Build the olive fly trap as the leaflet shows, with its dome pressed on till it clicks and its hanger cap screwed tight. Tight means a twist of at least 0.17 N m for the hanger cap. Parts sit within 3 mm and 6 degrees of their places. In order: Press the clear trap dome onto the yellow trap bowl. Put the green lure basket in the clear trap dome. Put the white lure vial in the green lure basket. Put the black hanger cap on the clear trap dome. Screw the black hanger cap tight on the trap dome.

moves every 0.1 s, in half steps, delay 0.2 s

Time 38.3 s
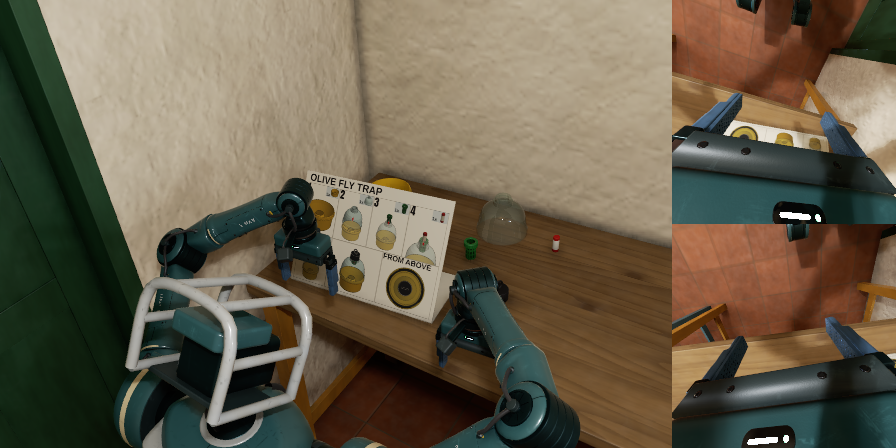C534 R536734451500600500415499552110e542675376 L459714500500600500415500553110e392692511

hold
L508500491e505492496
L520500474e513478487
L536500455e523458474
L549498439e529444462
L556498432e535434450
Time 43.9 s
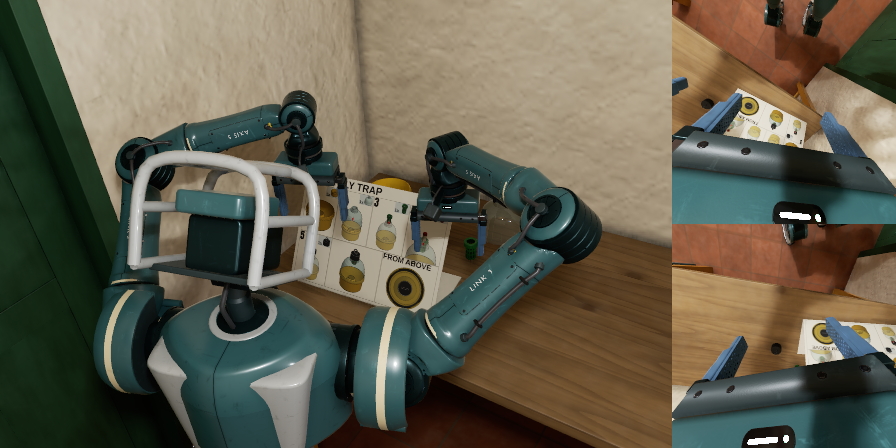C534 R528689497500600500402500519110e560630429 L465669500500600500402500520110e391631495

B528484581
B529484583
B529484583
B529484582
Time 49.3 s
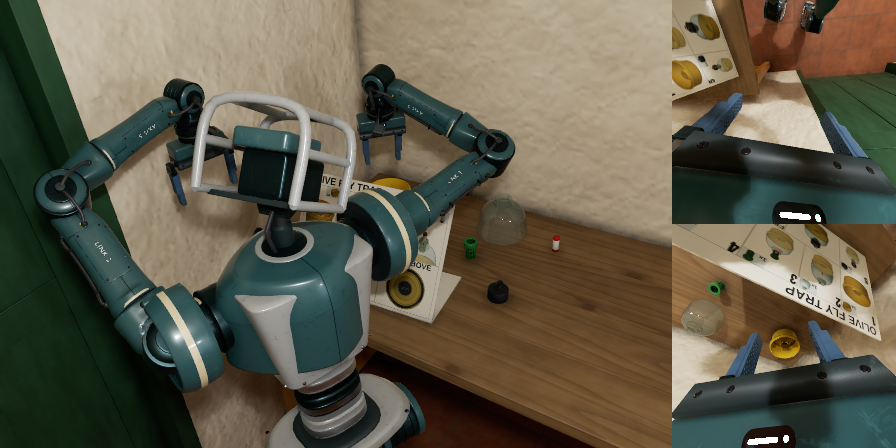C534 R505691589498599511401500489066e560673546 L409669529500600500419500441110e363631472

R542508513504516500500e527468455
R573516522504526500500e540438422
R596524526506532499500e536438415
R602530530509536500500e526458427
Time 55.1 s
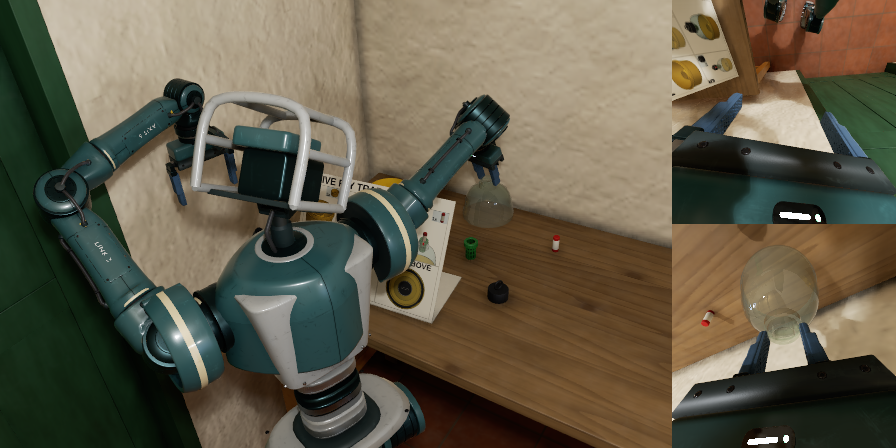C534 R574729620527594521438501578043e555646540 L409669529500600500419500441110e363631472

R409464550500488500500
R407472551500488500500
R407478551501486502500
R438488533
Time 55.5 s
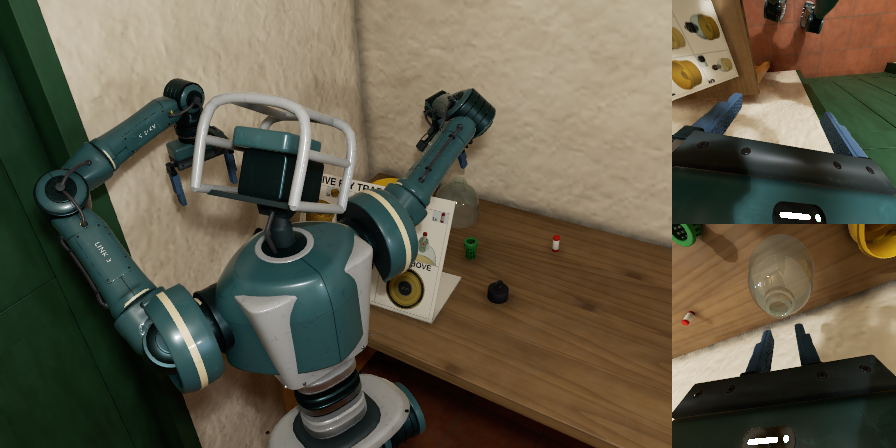C534 R554721630525594523430501572031e549645546 L409669529500600500419500441110e363631472

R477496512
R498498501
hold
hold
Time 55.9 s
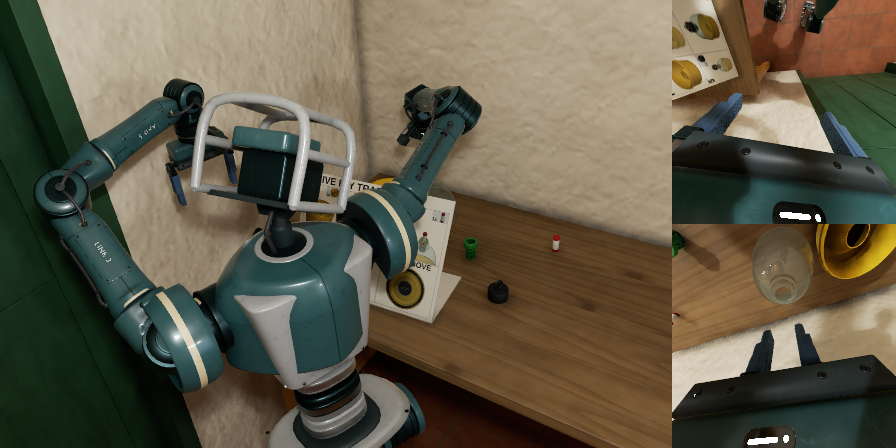C534 R543719636523594525427500568031e543645552 L409669529500600500419500441110e363631472

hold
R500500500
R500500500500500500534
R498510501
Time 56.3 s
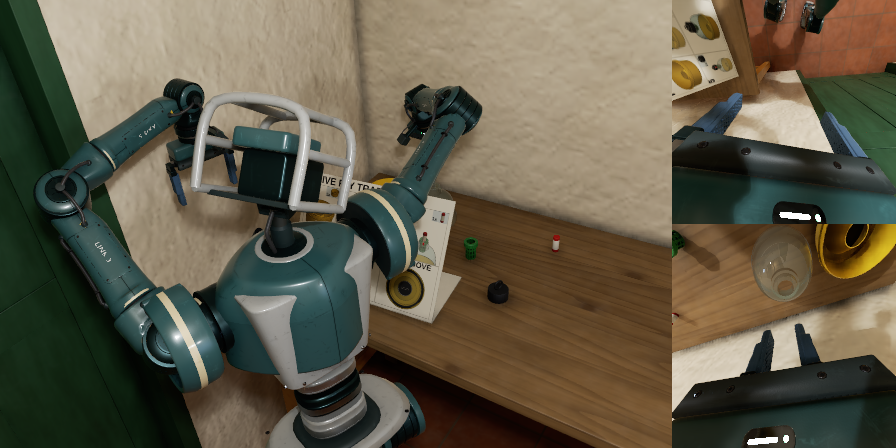C534 R543718636523594525427500568031e543645551 L409669529500600500419500441110e363631472

R494528501
R487548502
R484564504
R486564503
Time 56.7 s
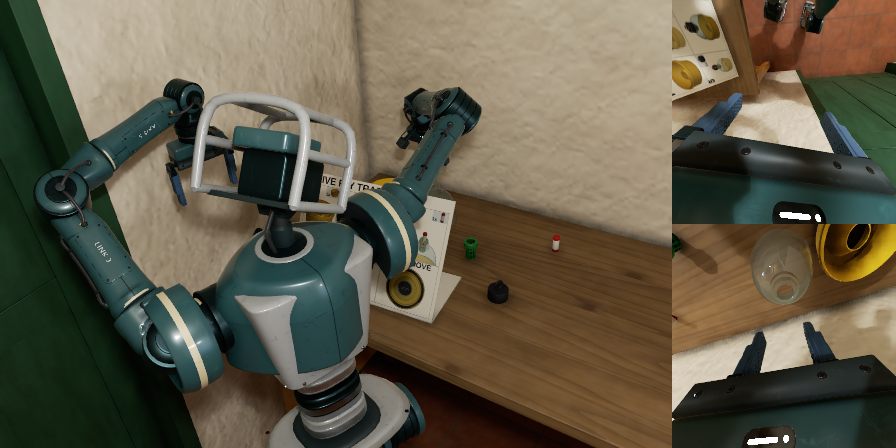C534 R542722636523594525427500568058e543646552 L409669529500600500419500441110e363631472

R487552502
R492532502
hold
hold
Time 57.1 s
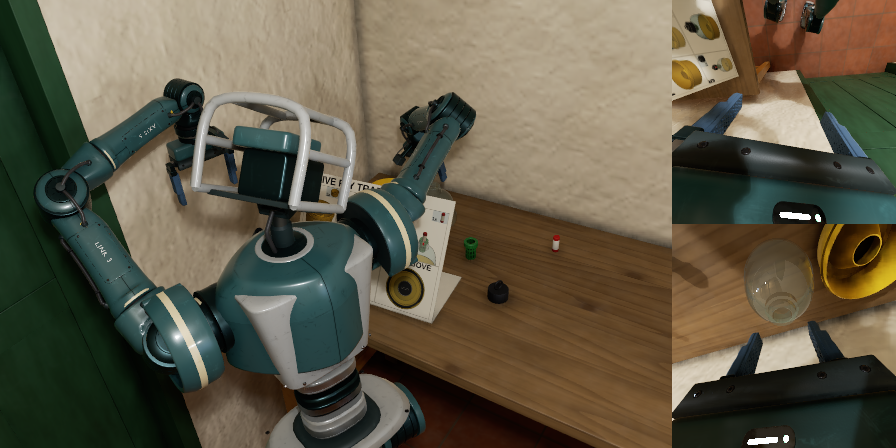C534 R540734637523594525427500568065e541651556 L409669529500600500419500441110e363631472

hold
hold
R500518500
R502534499
R502536499
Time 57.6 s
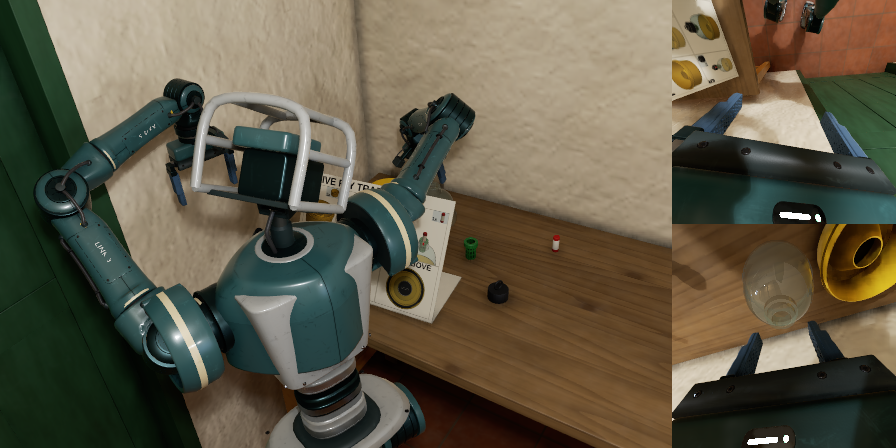C534 R539735637523594525427500568065e541651557 L409669529500600500419500441110e363631472

R500528500
R499514498
hold
R500500500
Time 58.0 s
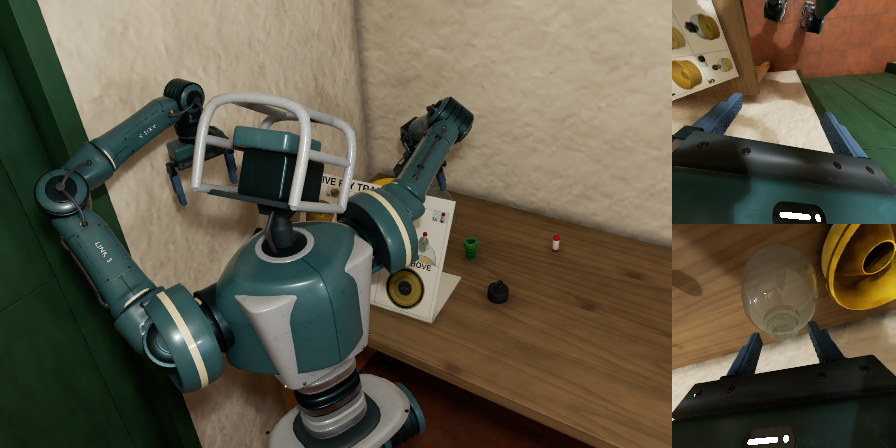C534 R540742637523594525427500568065e540654559 L409669529500600500419500441110e363631472

R501500502500500500466
hold
R500500500
hold
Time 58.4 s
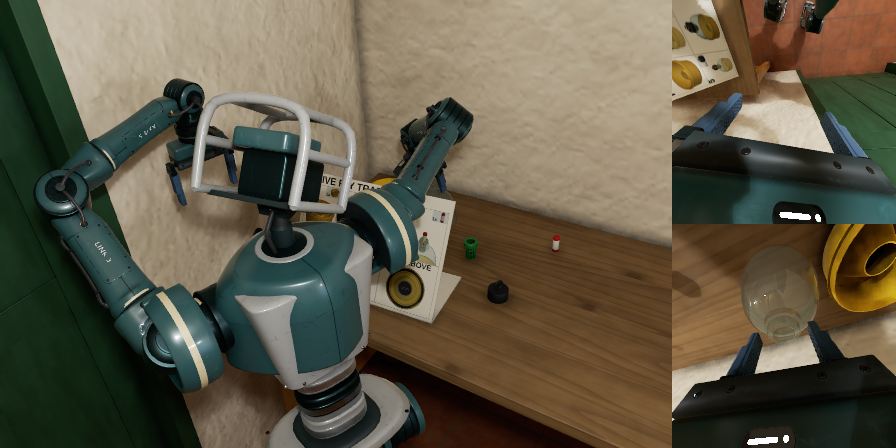C534 R540742637523594525427500568062e540654559 L409669529500600500419500441110e363631472

hold
hold
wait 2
R502476499
R505448497
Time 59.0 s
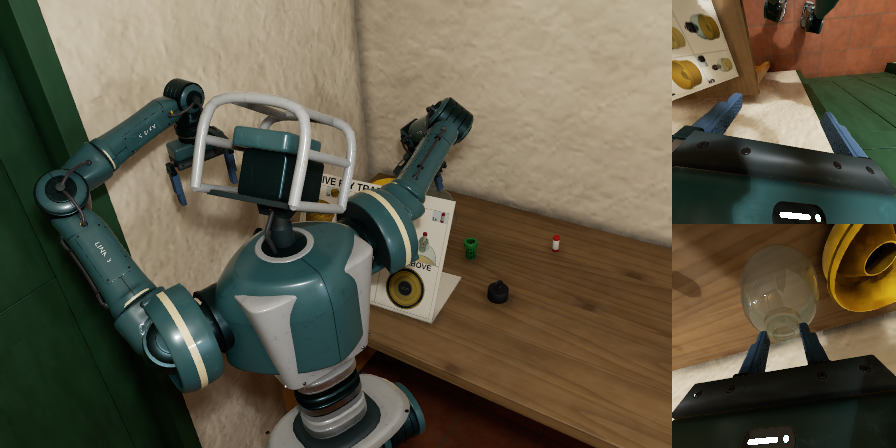C534 R540742637523594525427500568043e540654559 L409669529500600500419500441110e363631472

R507420496500498500500
R507406496500494500500
R493406504500492500500
R474418515499492498500
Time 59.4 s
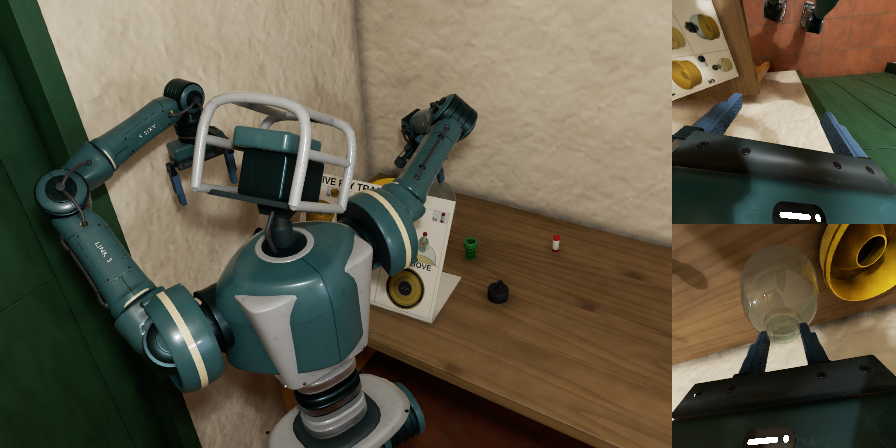C534 R541733636523594525426500568043e542650555 L409669529500600500419500441110e363631472

R447448533501492497500
R422478545502490499500
R413496550500490500500
R411498551500490500500
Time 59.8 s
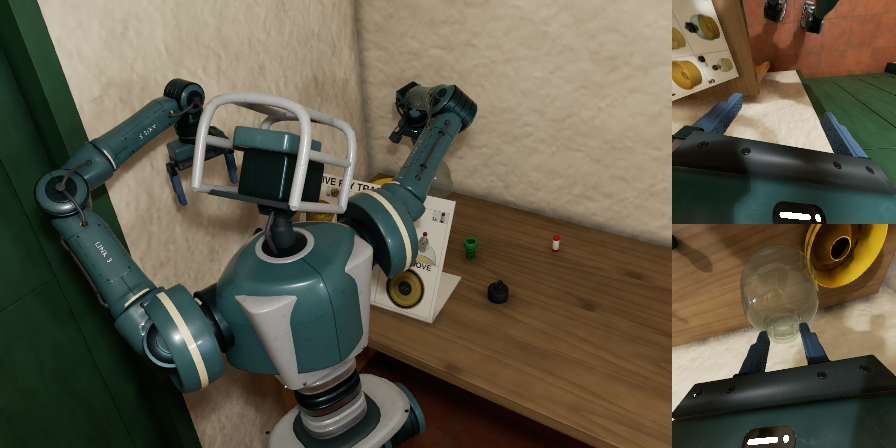C534 R535716639522594526422500563043e539645554 L409669529500600500419500441110e363631472

R411500551500490500500
R417504548501492502500
R439522535501494502500
R467538519503494501500
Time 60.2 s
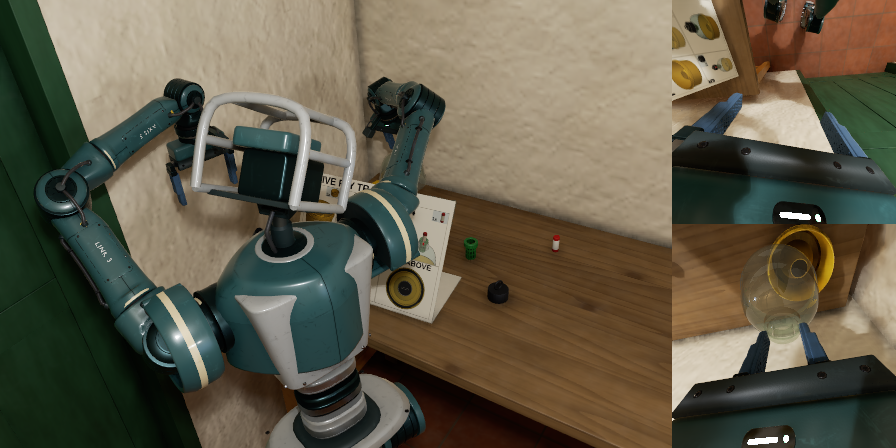C534 R516715650520594527418501557043e523647564 L409669529500600500419500441110e363631472

R488528508
R496508502500500500500
R500498500
hold
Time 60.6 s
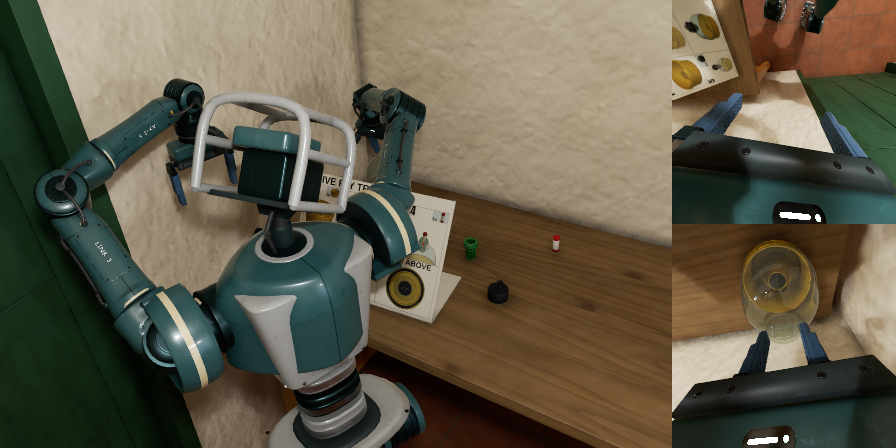C534 R507721655518594529416500554043e516652569 L409669529500600500419500441110e363631472

R502500499
hold
R502502499
R503508496
R504516496
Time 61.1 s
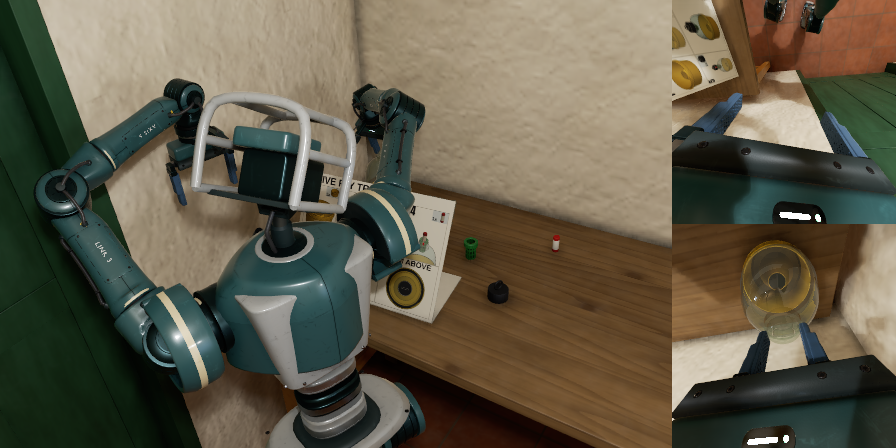C534 R507721655519594528416500555043e515652569 L409669529500600500419500441110e363631472

R503518496
R502518499
R500516500
R500514500
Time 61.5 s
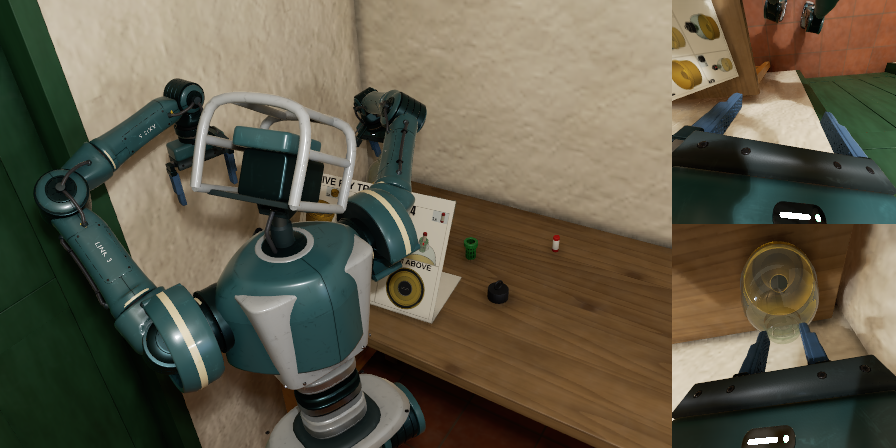C534 R508724655519594529416500555043e516653569 L409669529500600500419500441110e363631472

R499512498
R499514498
R500520500
R500516500
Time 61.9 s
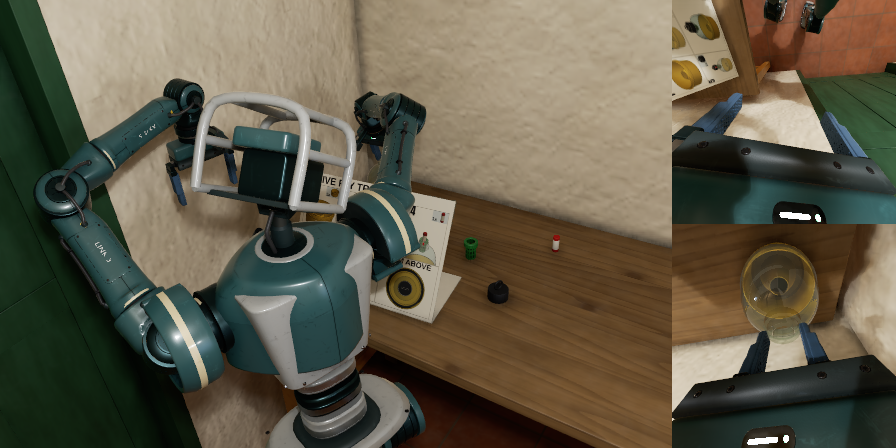C534 R508726655519594529416500555043e516654569 L409669529500600500419500441110e363631472

R499508498
R499500498
R499490498
R500486500
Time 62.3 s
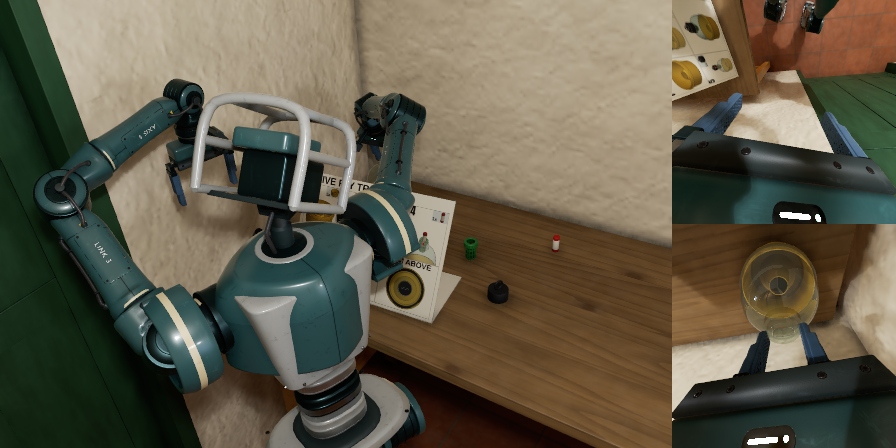C534 R508727655519594529416500555043e516654569 L409669529500600500419500441110e363631472

hold
hold
hold
R513484489
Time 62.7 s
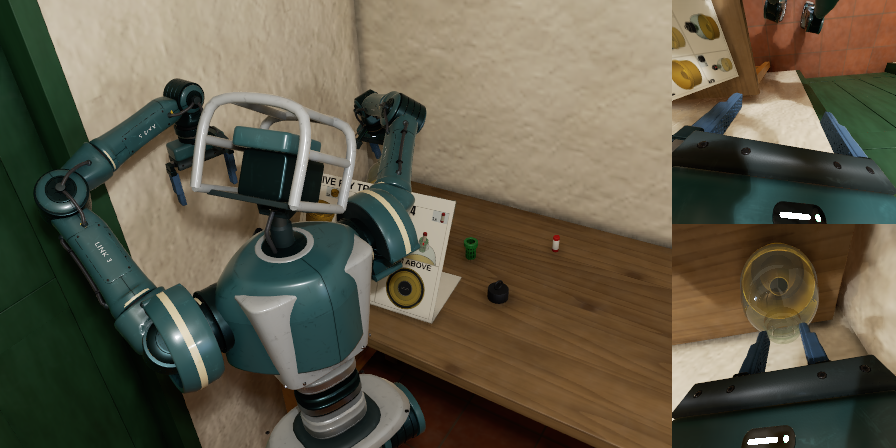C534 R508725655519594528416500555043e516653569 L409669529500600500419500441110e363631472

R529470477
R551472459500504500500
R568482444500508500500
R578492437500510500500
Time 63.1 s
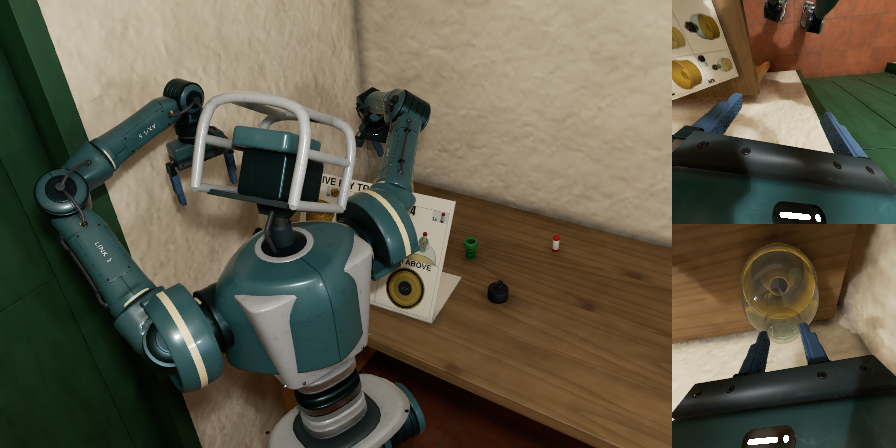C534 R511722652519594529416500555043e520650567 L409669529500600500419500441110e363631472

R580496436500512500500e570476448
R578498437500512500500e563480447
R577502435498512501500e560486446
R577508435498512501500
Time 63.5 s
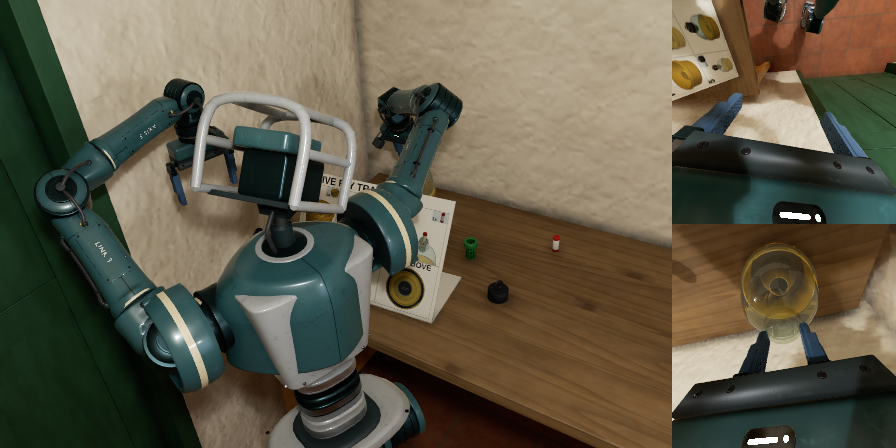C534 R527720640521594528420500560043e536644556 L409669529500600500419500441110e363631472

R575512439499512498500
R557524454499508498500
R535532472499506498517
R518524487
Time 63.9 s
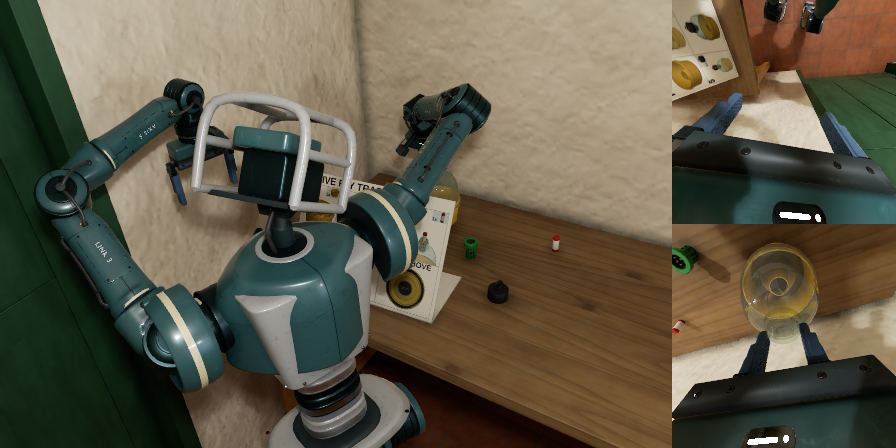C534 R543722626522594526425499566043e548642545 L409669529500600500419500441110e363631472

hold
hold
hold
hold
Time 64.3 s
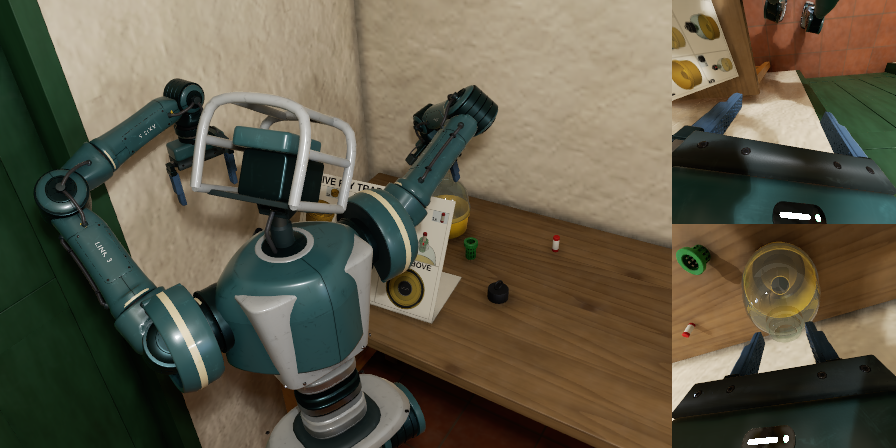C534 R547726623524594525427500568060e550642543 L409669529500600500419500441110e363631472

R502476499
R503452492499504503500
R511446463496520506500
R523458433493536508500
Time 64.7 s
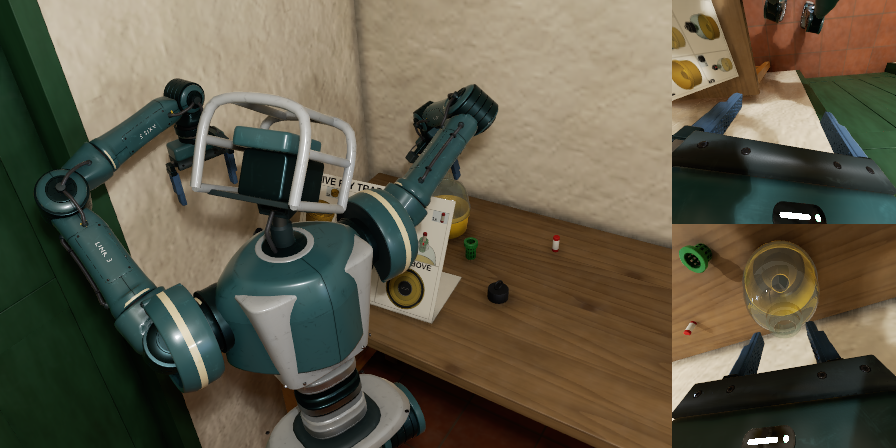C534 R548721622523594525428500569060e550640541 L409669529500600500419500441110e363631472

R528490417490546512500
R528524412490552516500
R525552419491556518500e507492479
R519568430493556517500
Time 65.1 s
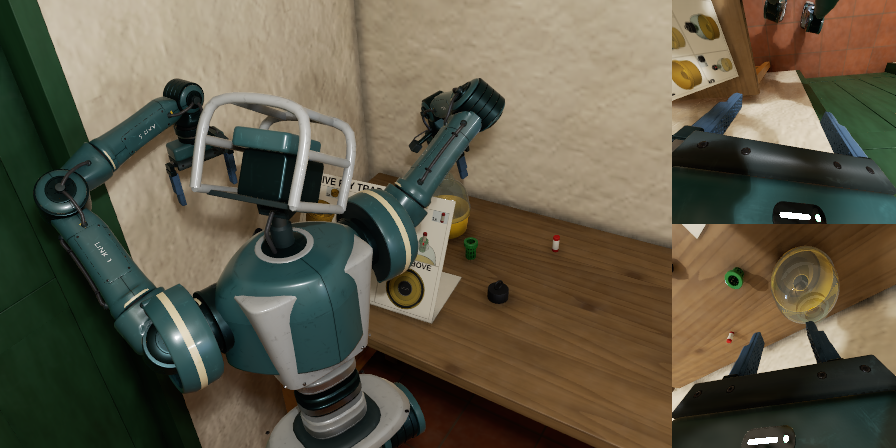C534 R553719606521597512453499588060e552634532 L409669529500600500419500441110e363631472

R516578438495554516500
R514584446495554518500
R512586452498554519500
R510584457500552518500
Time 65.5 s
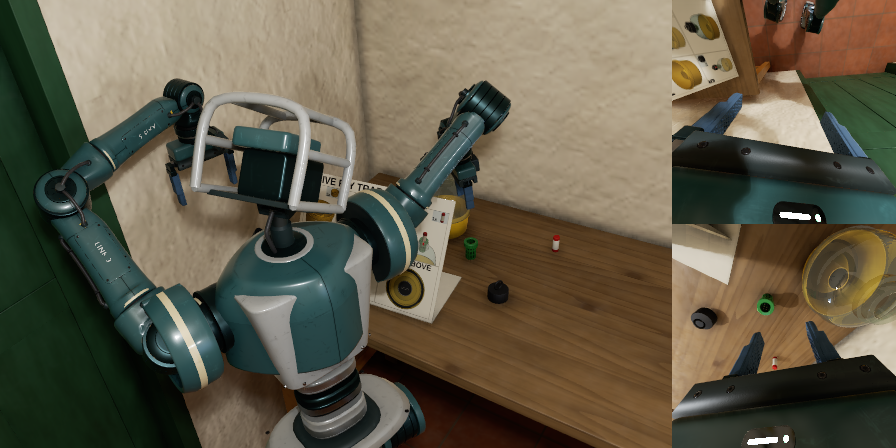C534 R556735592510599501492500600060e554636531 L409669529500600500419500441110e363631472

R506574471502538513500
R504558485502522508500
R501532493501510502500
R501510497
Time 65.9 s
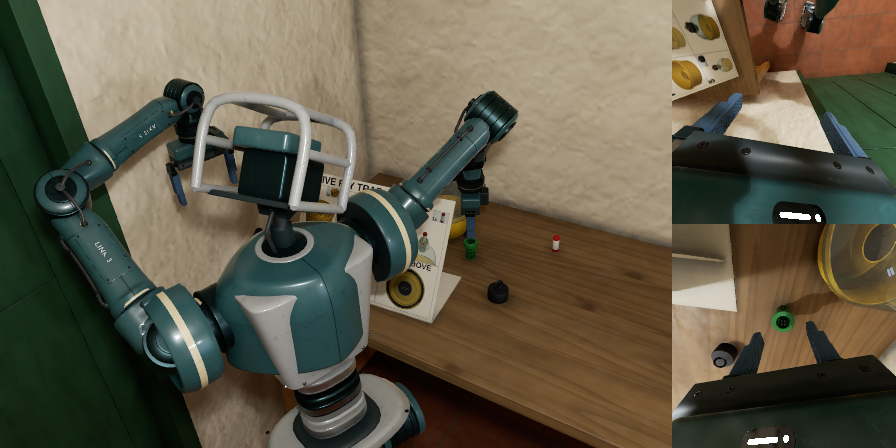C534 R558750586501600500520500598060e557641532 L409669529500600500419500441110e363631472

R500500500500500500500
hold
hold
R501516502
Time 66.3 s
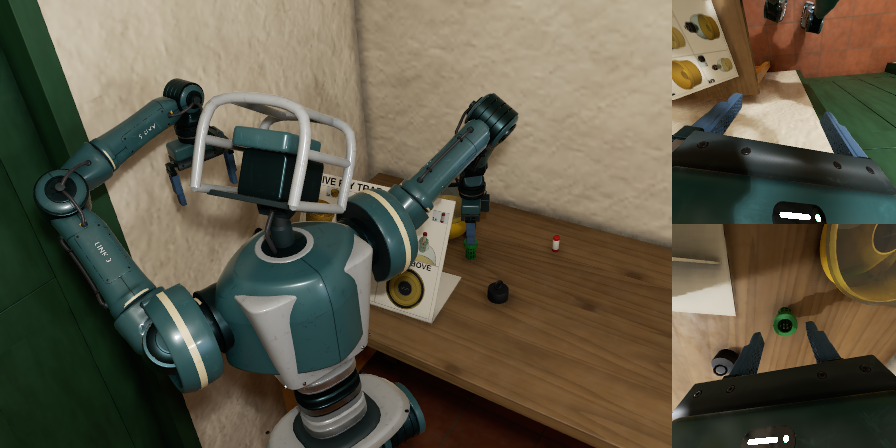C534 R558752586500600500523500597060e558643533 L409669529500600500419500441110e363631472

R499532503
R499538503
R502530504
R501516502
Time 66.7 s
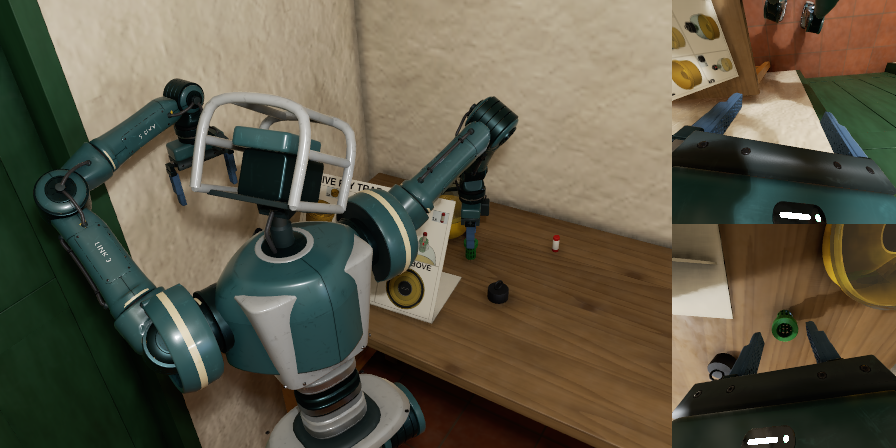C534 R558757586500600500523500597060e558645535 L409669529500600500419500441110e363631472

hold
hold
R500500500500500500465
hold
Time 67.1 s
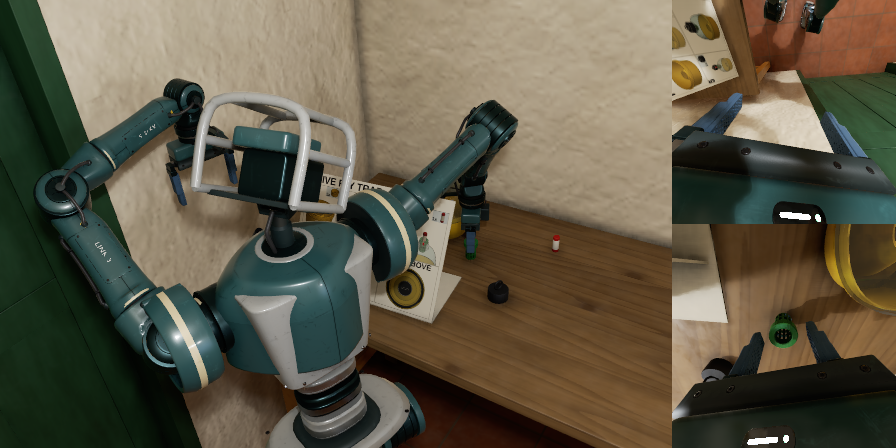C534 R558760586500600500523500597060e559648536 L409669529500600500419500441110e363631472

hold
hold
hold
hold
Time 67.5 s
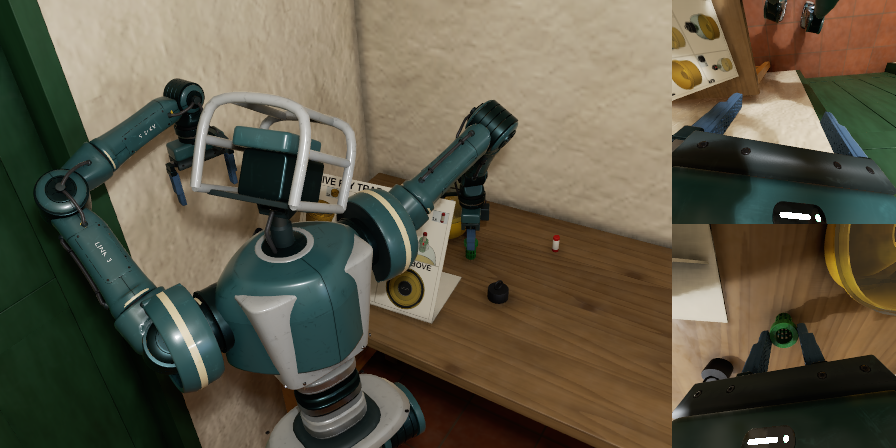C534 R558760586500600500523500597037e559648536 L409669529500600500419500441110e363631472

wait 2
R498474501
R497446504
R496420511
R496408515
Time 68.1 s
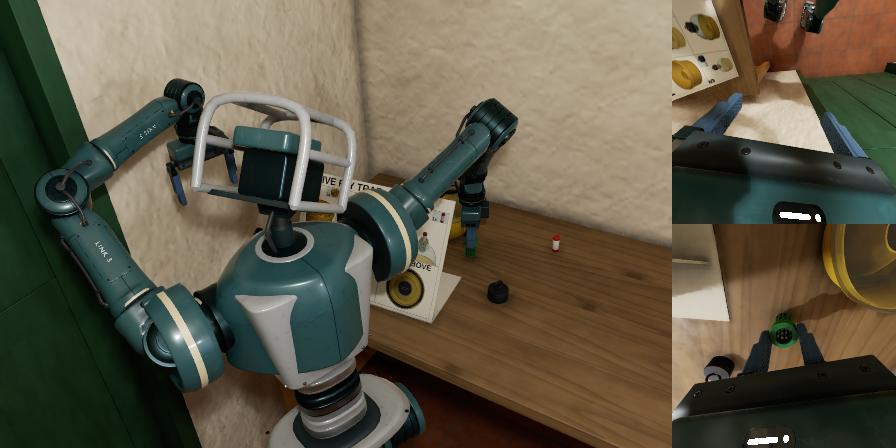C534 R558756586500600500523500597037e558647536 L409669529500600500419500441110e363631472

R495404521
R494404523
R493402526
R491404527
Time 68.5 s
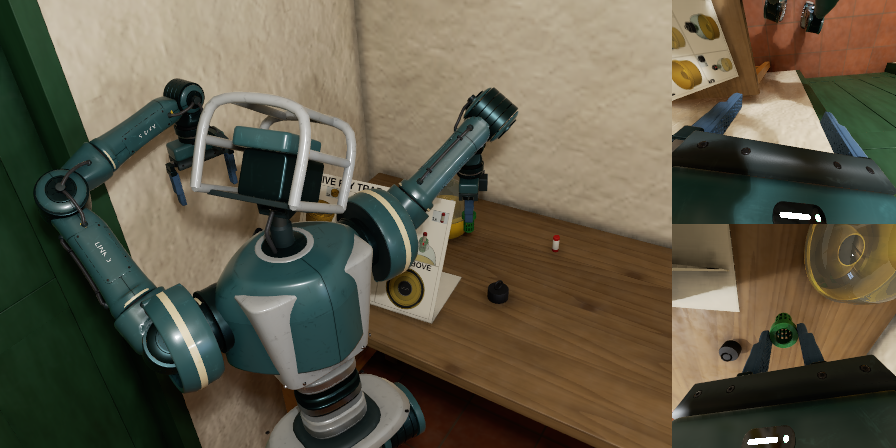C534 R557736590500600500523500597037e556638529 L409669529500600500419500441110e363631472

R490406534e479476499
R487414542
R481434561
R476458577
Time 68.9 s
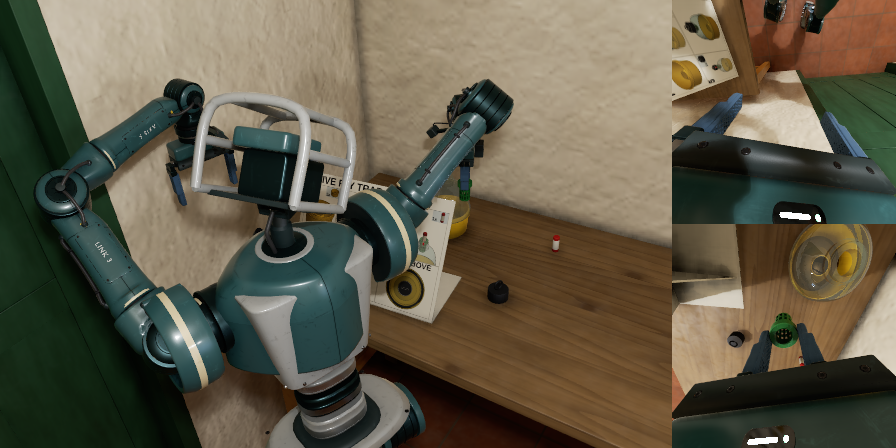C534 R555715596500600500522500597037e553633526 L409669529500600500419500441110e363631472

R471482590
R470498593502500499500
R476516574
R486528549
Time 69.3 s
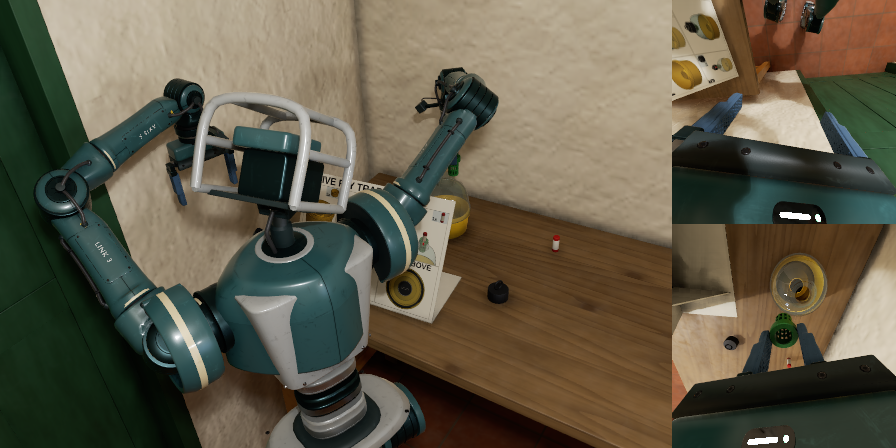C534 R549707613499600499522501597037e549636538 L409669529500600500419500441110e363631472

R494520523
R497508508
hold
hold
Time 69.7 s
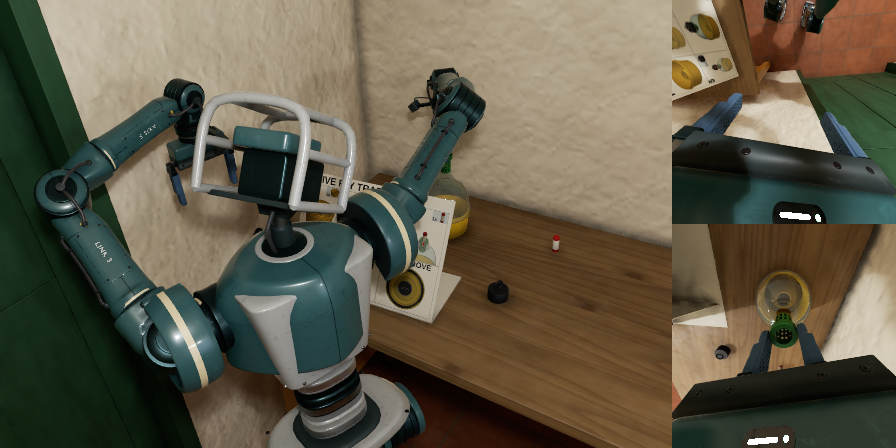C534 R546711622500600500523500597037e544642548 L409669529500600500419500441110e363631472

R500510500
R499520498
R499530498
R500534500
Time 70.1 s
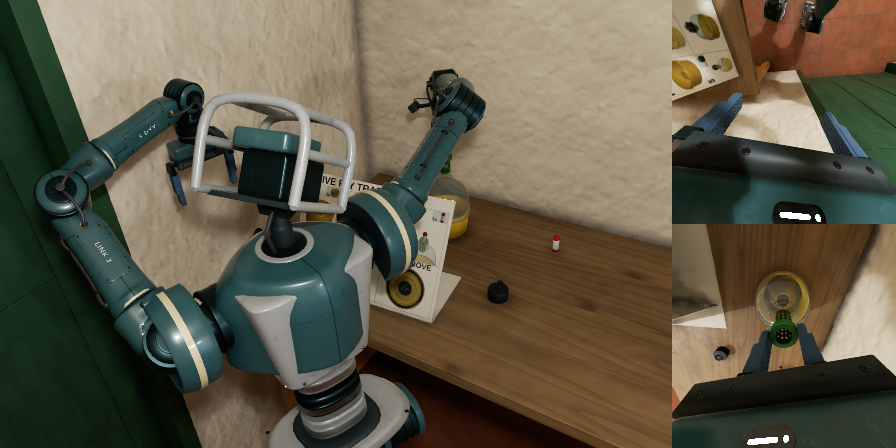C534 R546712622500600500523500597037e544642548 L409669529500600500419500441110e363631472

R500540500
R500540500e498510510
R500534500
R500528500500500500517
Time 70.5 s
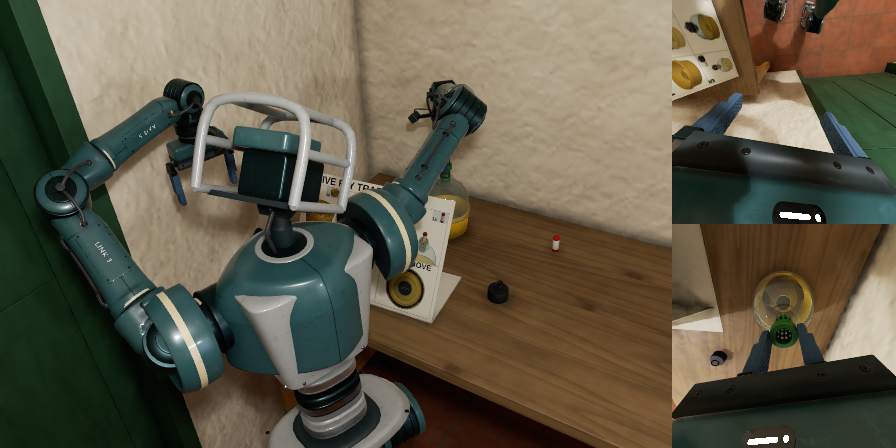C534 R546720622500600500523500597037e545645549 L409669529500600500419500441110e363631472

R500516500
hold
hold
hold
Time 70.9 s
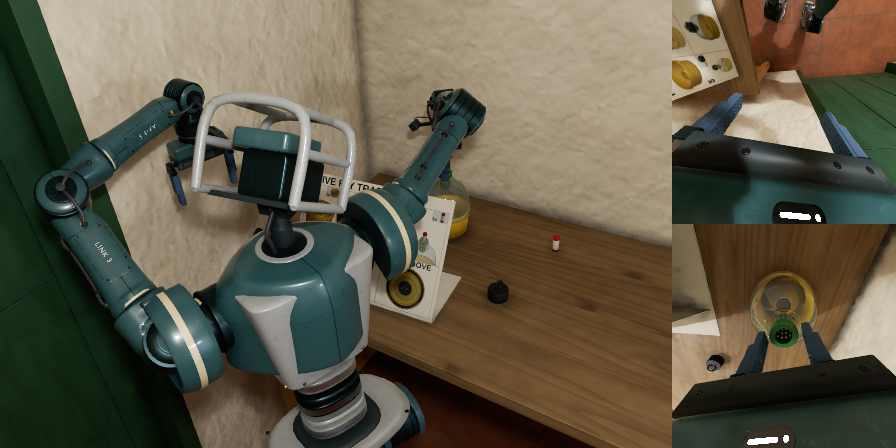C534 R546725622500600500523500597054e545647551 L409669529500600500419500441110e363631472

hold
R507476496
R519458488
R548468474
R575498458500500500485
